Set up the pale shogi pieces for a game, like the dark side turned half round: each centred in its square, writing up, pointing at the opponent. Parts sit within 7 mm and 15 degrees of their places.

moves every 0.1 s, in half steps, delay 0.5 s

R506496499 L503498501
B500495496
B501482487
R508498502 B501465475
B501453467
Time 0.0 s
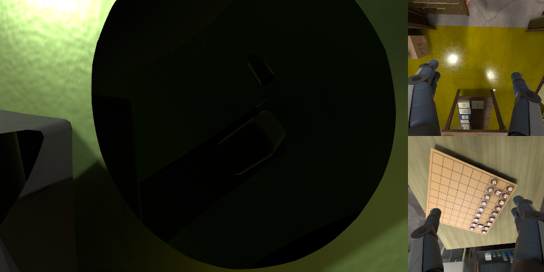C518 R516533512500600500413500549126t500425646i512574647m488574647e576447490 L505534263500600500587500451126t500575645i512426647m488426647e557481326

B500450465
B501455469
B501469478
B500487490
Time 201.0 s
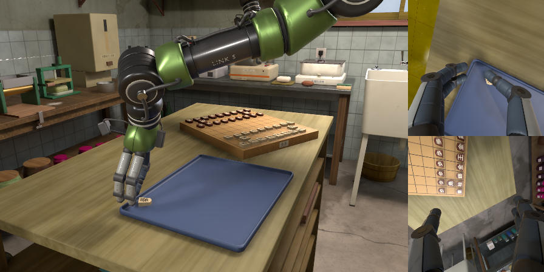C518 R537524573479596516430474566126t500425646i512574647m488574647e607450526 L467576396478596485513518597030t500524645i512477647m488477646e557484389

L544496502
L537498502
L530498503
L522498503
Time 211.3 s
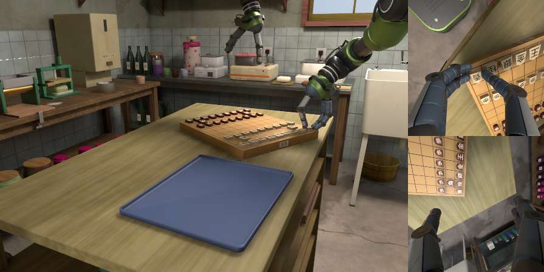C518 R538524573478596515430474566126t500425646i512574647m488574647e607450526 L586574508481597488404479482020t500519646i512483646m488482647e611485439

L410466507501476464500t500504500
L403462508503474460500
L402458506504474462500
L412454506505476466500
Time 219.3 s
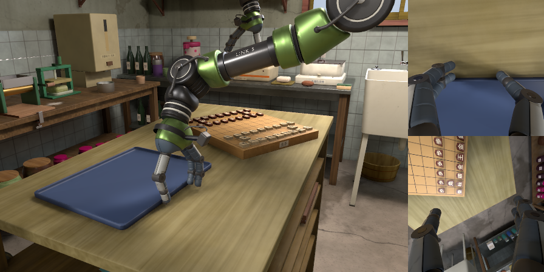C518 R537524573479596516430474566126t500425646i512574647m488574647e607450526 L489581413509599495442502419075t500547646i512455647m488455646e568489404

L506458498
L503462500m500499500
L503474500
hold
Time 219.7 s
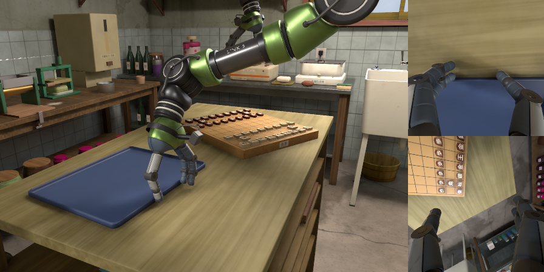C518 R537524573479596516430474566126t500425646i512574647m488574647e607450526 L486581414509599495442502419075t500547646i512455647m488455646e564487405

hold
hold
L510492497501500502500
L524484495
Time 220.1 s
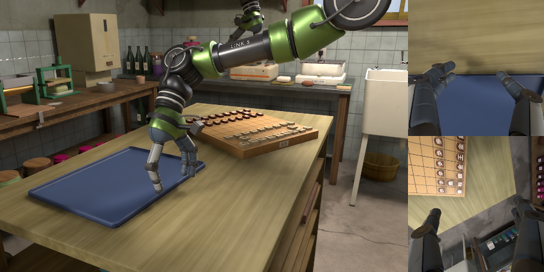C518 R537524573479596516430474566126t500425646i512574647m488574647e607450526 L486575414509599495442501419074t500547646i512455647m488455647e568489404

L543472490501500504500
L560460487502500506500
L582448483503500508500
L596440481504500509500
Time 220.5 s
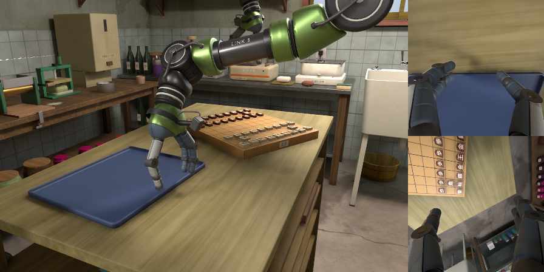C518 R537524573479596516430474566126t500425646i512574647m488574647e607450526 L486574414509599495442502419075t500547646i512455647m488454647e569489404

L596440481506500508500
L584446482505500506500
L565460486504500505500
L546472491
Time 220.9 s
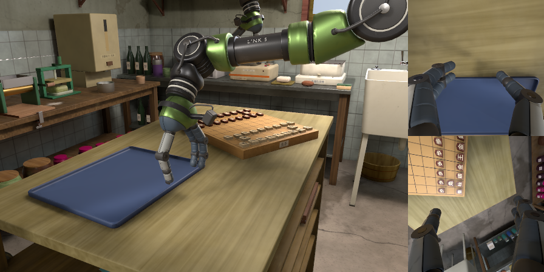C518 R537524573479596516430474566126t500425646i512574647m488574647e607450526 L493569413506600496442501418075t500547646i512455647m488454647e578493401

L528484494501500502500
L515490496
hold
hold
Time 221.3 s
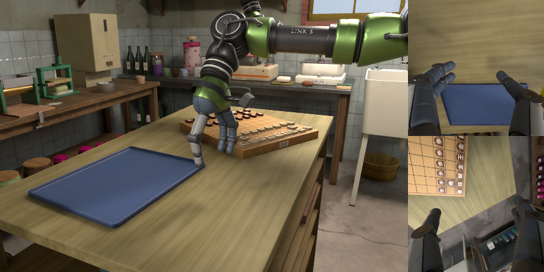C518 R538524573479596515430474566126t500425646i512574647m488574647e607450526 L507560410502600499442500419075t500547646i512455647m488454647e597498394

hold
hold
hold
hold
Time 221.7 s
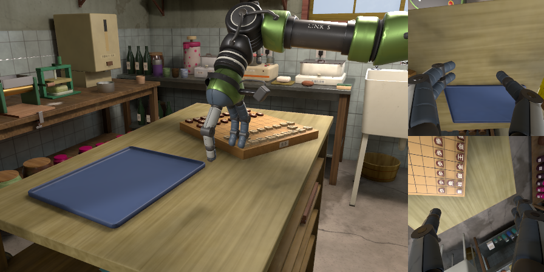C518 R537524573479596516430474566126t500425646i512574647m488574647e607450526 L513556409500600500442500419075t500547646i512455647m488454647e604499391

hold
hold
hold
hold
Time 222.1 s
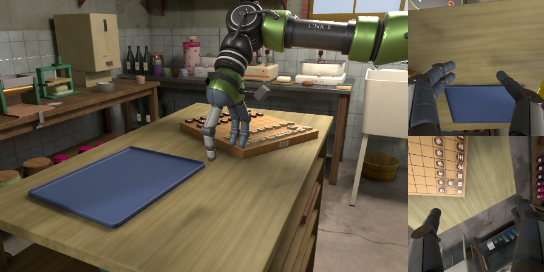C518 R537524573479596516430474566126t500425646i512574647m488574647e607450526 L513556409500600500442500419075t500547646i512455647m488454647e604499391

hold
hold
hold
hold
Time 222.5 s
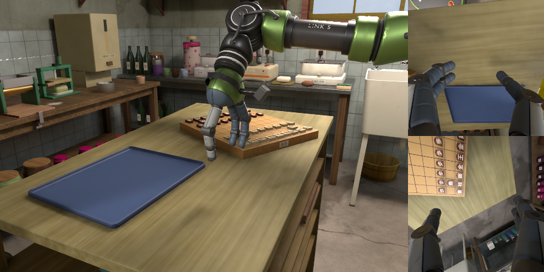C518 R537524573479596516430474566126t500425646i512574647m488574647e607450526 L513556409500600500442500419075t500547646i512455647m488454647e604499391

done
